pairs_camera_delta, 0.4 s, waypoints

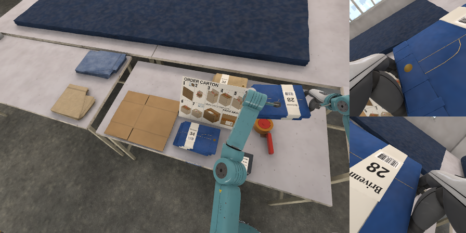R 593 -48 807, -10 46 88, 20 -86 47, 60, tips 10 11 124, 19 85 126, 4 86 125. L 370 -59 841, 31 48 82, -3 87 -49, 61, tips 11 -9 124, 19 -86 125, 4 -86 125. Base. Camera 1850, -11 -49 -87

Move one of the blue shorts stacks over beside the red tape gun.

R: position x=-8 y=+0 z=-3 rotation rx=+0.2 ry=-0.2 rz=-0.5 grip=+2 thumb thumb_x=+5 thumb_y=-1 thumb_z=+1 index index_x=+2 index_y=+1 index_z=+0 middle middle_x=+0 middle_y=+0 middle_z=+0 | L: position x=+6 y=+0 z=-6 rotation rx=+0.6 ry=+0.3 rz=+0.5 grip=+1 thumb thumb_x=+4 thumb_y=+1 thumb_z=+0 index index_x=+3 index_y=+1 index_z=+1 middle middle_x=+0 middle_y=+0 middle_z=+0 | base forward=-36 left=-103 turn_left=+1.3
